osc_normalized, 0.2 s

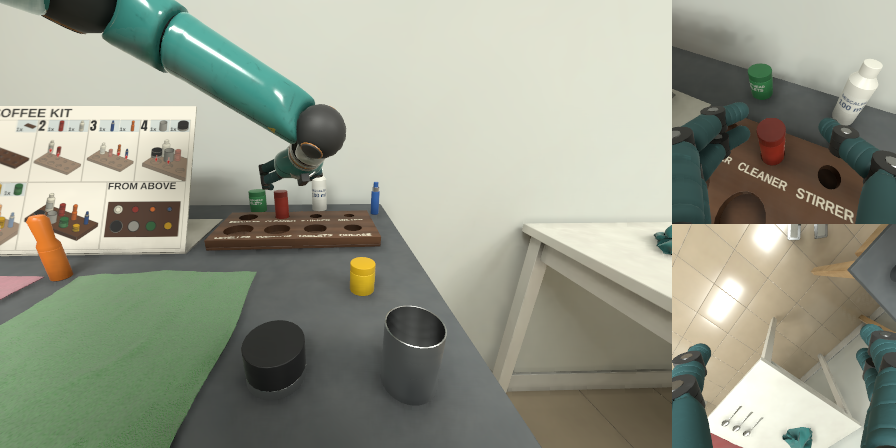R 394 -196 1211, 0 0 -100, 0 100 0, 126, tips 0 -75 146, 12 74 147, -12 74 147. L 503 562 964, 30 84 -45, 94 -34 -2, 61, tips 0 40 146, 12 -38 146, -12 -38 147. Base. Head 46 21. Camera 173 67 1079, 65 67 -35, 72 -70 0

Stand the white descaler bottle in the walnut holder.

[0.000, 0.000, 0.000, 0.000, 0.000, 0.000, -1.00, 0.000, 0.000, 0.000, 0.000, 0.000, 0.000, 0.000, 0.000, 0.000, 0.247, 0.006, 0.005, -0.012, -0.009, -0.181, -0.08, 0.000, 0.011, 0.000, 0.000, -0.012, 0.000, 0.000, -0.011, 0.000, 0.000, 0.000, 0.000, 0.000, 0.000]
